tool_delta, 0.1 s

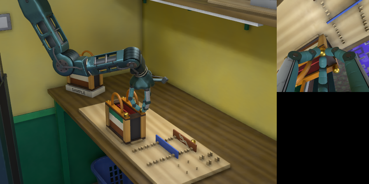R 11 643 1349, 0 100 0, -54 -1 -84, 13, tips 0 -15 152, 13 7 153, -13 7 152. Base. Camera 813, 0 39 92, 100 1 0

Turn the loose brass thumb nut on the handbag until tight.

R499500500500500559499t500501501i499500500m501500500
